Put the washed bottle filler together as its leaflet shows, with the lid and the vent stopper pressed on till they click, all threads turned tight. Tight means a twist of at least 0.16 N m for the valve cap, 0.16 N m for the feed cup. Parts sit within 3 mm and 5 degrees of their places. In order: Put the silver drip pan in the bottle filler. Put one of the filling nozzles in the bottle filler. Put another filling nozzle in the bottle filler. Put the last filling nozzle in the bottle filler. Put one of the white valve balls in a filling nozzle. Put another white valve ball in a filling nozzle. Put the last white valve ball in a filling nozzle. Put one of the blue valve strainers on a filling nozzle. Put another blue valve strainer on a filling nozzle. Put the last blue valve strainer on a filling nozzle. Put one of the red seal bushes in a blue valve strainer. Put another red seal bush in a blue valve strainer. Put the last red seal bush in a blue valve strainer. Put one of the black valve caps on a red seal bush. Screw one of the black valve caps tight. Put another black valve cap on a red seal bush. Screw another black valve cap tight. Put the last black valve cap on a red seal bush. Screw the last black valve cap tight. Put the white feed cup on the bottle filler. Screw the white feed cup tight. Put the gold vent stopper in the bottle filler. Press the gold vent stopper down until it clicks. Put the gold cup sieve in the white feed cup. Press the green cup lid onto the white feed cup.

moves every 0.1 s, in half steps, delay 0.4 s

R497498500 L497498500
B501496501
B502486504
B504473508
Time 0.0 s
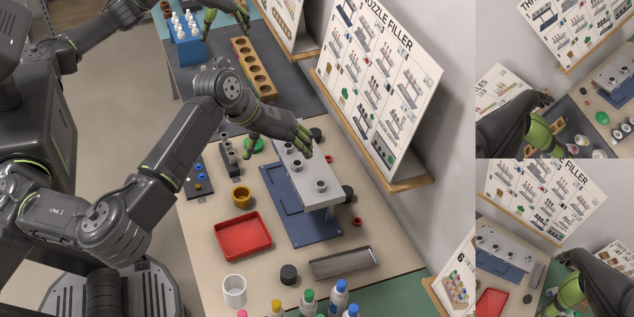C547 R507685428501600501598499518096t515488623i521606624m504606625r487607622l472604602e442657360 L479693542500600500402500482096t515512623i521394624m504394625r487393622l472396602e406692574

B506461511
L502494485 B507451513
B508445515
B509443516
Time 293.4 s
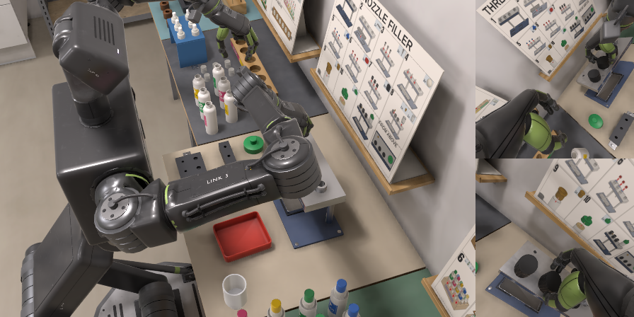C547 R518729480500600499588501548045t515517625i524577625m506577625r490541566l478539559e513669392 L486705537500600500400500508046t516484624i524423626m506423625r490460566l479461560e396678571

R501498499501496501500i500495500m500499500
Rt498504499i500499500m500498499
Rt499514497i499497499m500495498r500500499l500500499
Rt500522495i499493498m500491497r500500497l501500497
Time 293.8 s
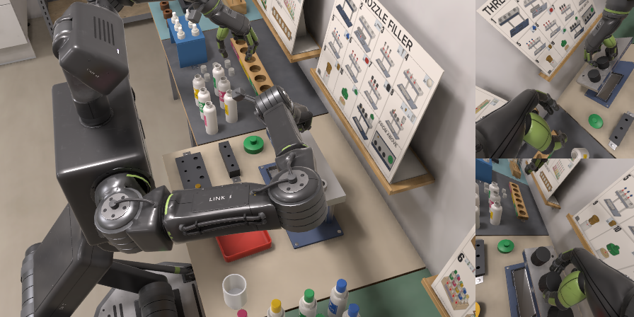C547 R518729481500600500547500588035t517519625i524569626m506570626r490541566l478539559e514671383 L486705537500600500400500508046t516484624i524423626m506423625r490460566l479461560e395678571

R500498497500530500500t501525493i499490497m500489496e504514513
R503498497499570499500t500524494r500500497l501501497
R503498497499596499500r500500497
R503498497499606499500l500500498
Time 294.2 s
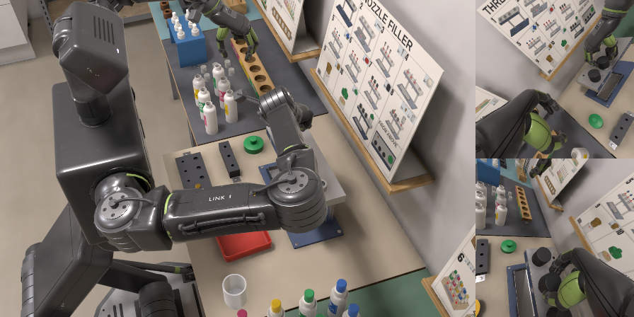C547 R518729481500600500547500588034t517520625i524568625m506570625r490541565l478539559e514671383 L486705538500600500400500508046t516484624i524423626m506423625r490460566l479461560e396678571

R502498496499608499500t501523494r500500497l500500498
R502498496500608497500
R500498494500608497500i498491498r500501497l500501498
R500496494500608500500
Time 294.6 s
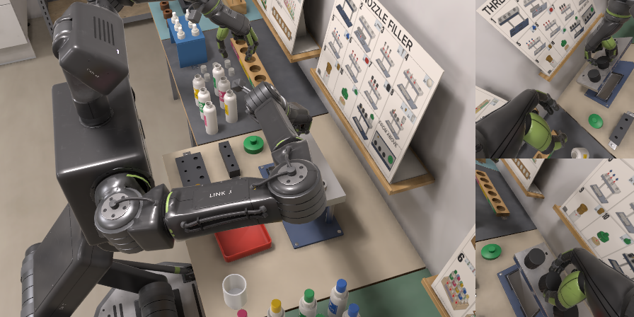C547 R518729481499600500585501552032t516521624i525568625m507569625r490541561l479540555e513669395 L486705538500600500400500508046t516484624i524423626m506423625r490460566l479461560e396678571

R500496494500608500500
R499496496499608499500t502523494r499501498l500501498
R497496494499606499500e469514571
R496498496499606499500e461492564
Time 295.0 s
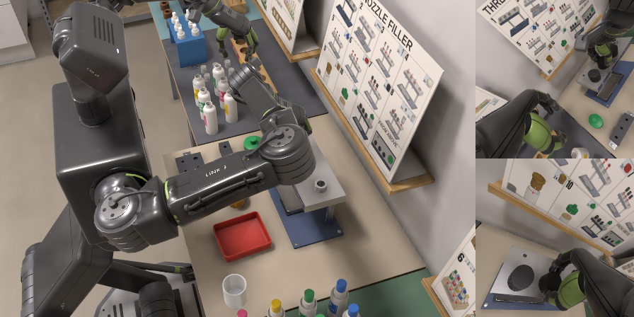C547 R519729480500600501597500475032t516521624i524568625m507569625r490541558l479541553e509669414 L486705538500600500400500508046t516484624i524423626m506423625r490460566l479461560e396678571

R496498496499606499500e455478561
R496496496499606499500e454482557
R496496498501578499500e470494538
R496496498503536500500
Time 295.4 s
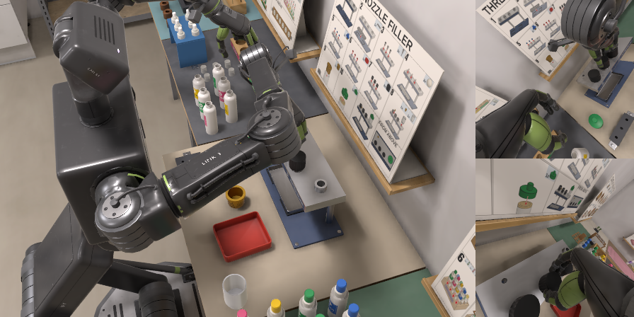C547 R519730480500600501550501413032t516521624i524568625m507570625r490542556l478542551e503671428 L486705538500600500400500508046t516484624i524423626m506423625r490460566l479461560e396678571

hold
hold
R496496498500500500500t503521495m499488496r500501500
R496496498500502500500t501510498i499495499m499494498
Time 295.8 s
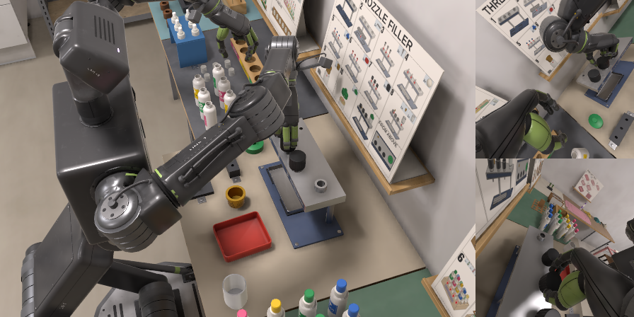C547 R518730480501600500487500401032t516522624i524569626m507570626r490542556l478542551e497669436 L486705538500600500400500508046t516484624i524423626m506423625r490460566l479461560e396678571

R496496498500502500500t499500500i500501500m500501500r500499500
Rt499498500i500502500m500502500r500499500
R497498497500496500500t499496500i500504500m501504500
R497498497501480501500t499494500i500507500m500506500r500499502l500499502
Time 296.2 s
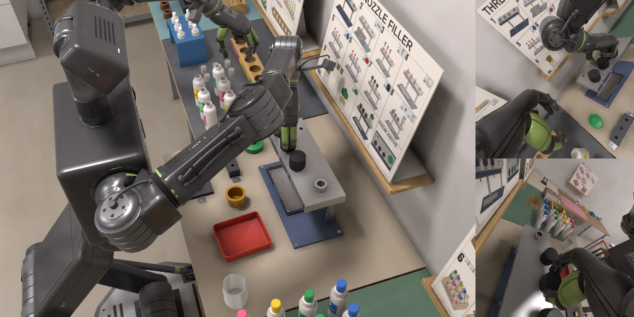C547 R518730480501600500486500401033t517522624i524569626m507570626r490542556l478542551e497669436 L486705537500600500400500508046t516484624i524423626m506423625r490460566l479461560e396678571

R499498499501460501500t499495500m500504500r500499506l500499503e509502492
R499498499500434500500t499499500i499503500l501498506e521510476
R499500499500410500500l500499504e532516461
R500498497500400500500r500500502l500500502e532506452
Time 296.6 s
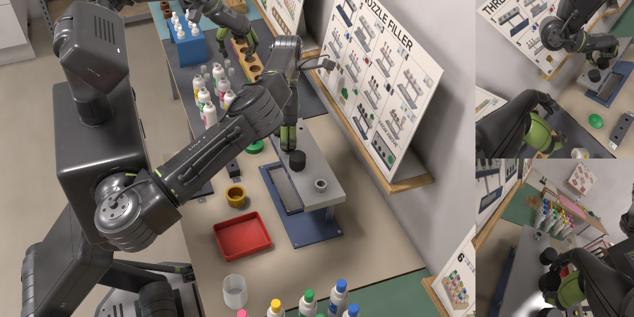C547 R518729480501600500488500401040t516519624i524573626m507574626r490542556l478542551e497668436 L486705538500600500400500508046t516484624i524423626m506423625r490460566l479461560e396678571

R500498497501400501500r500500502l500500502e533504447
R499498499501402501500r500500502
R499498499500400500500r500500502
R497498497500400500500r500500502l500500501
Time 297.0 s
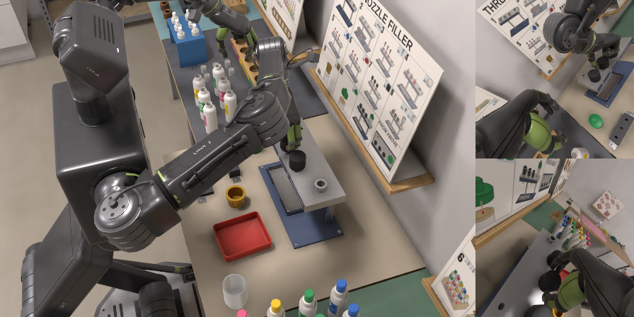C547 R518729480500600500549500413046t516516624i523577626m507577626r490541562l478540556e503670427 L486705538500600500400500508046t516484624i524423626m506423625r490460566l479461560e396678571

R496498496501400501500r500500502
R497498497501400501500l501500501e525502414
R497498497501400501500
R497500497501400501500
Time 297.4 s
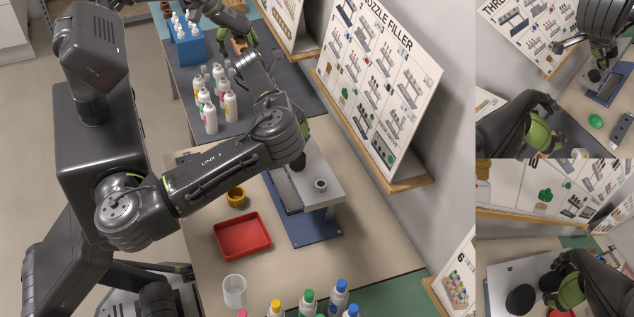C547 R518729480500600500592500461046t515516624i523577626m507577626r490540564l478540558e508667414 L486705538500600500400500508046t516484624i524423626m506423625r490460566l479461560e396678571

R499500499501400501500t500505500i500494500m500494500l500499501
R500498500501402501500
R500498500501408501500t500505500i500494500m500494500e503516444
R501498499503440500500t499501500i500493500m500494500
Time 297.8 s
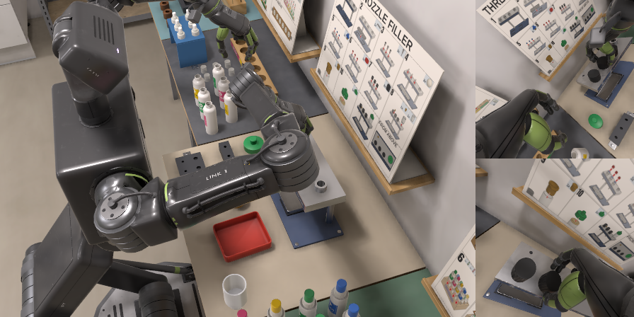C547 R518729480499600500594501534046t515516624i523577626m507577626r490540566l479540559e513668395 L486705537500600500400500508046t516484624i524423626m506423625r490460566l479461560e396678571

Rt499499500i500493500m500499500
R501498499501498501500t499504499i500497499m500497499
Rt500514497i500496498m499494497r500500498l500501498
Rt500522495i499492497m499491496r500500497l501500497
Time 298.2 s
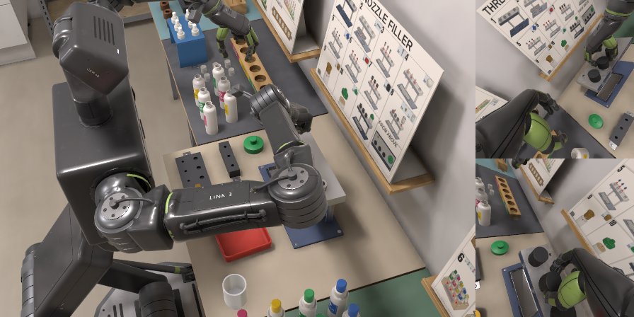C547 R518729480501600499548500588036t517520625i523570626m507571626r490540566l479539560e514671383 L486705537500600500400500508046t516484624i524423626m506423625r490460566l479461560e395678571

R500498497500506500500t500524494i499490497m499490496r500500497l501501497
R501498499500538500500m500490497r500500497l501501497e502504520
R503498497500576500500r500500497
R503498497500600500500r500500497l500500498
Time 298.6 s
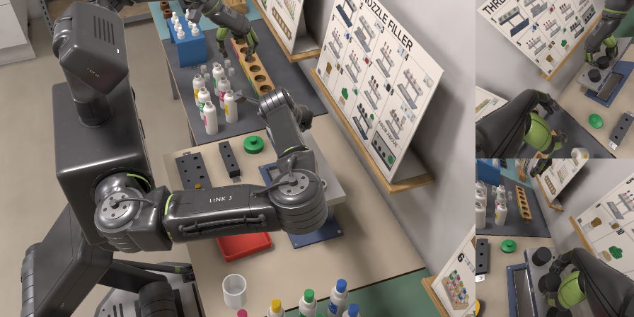C547 R518729481500600500547500588034t517520624i524568625m506569625r490540565l478539559e514672383 L486705538500600500400500507046t516484624i524423626m506423625r490460566l479461560e396678571

R502496496499606499500r500500497l500500498
R502496496499608499500
R502496496499606499500t502523495r500501497l500501498
R500496494499606499500
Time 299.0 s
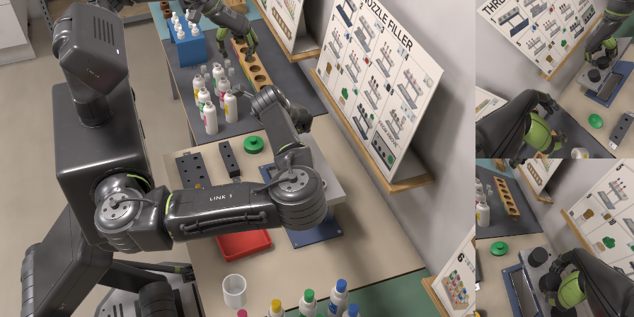C547 R518730480499600500576501565033t516521624i524568625m507569625r490540561l479540555e514670391 L486705538500600500400500508046t516484624i524423626m506423625r490460566l479461560e396678571

R500496494499608499500
R499496496499608499500t502523494r500501499l500501499
R497496494499606499500
R497496494499606499500e468510569
